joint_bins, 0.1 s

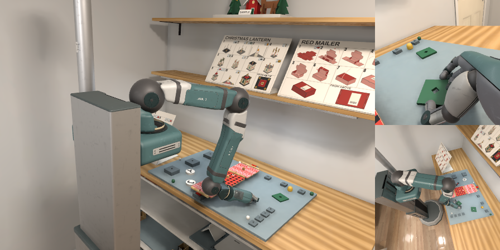R joints 23 88 110 -78 64, 505 -145 896, 73 28 -63, 37 -93 1, 32, tips 16 15 109, 16 78 108, 6 44 66. Torso joints 905. Base. Camera -484 -718 1582, 68 66 -30, 71 -70 5

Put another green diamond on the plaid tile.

128 124 132 128 128 73 128 128 128 128 128 128 128 128 128 128 128 128 128
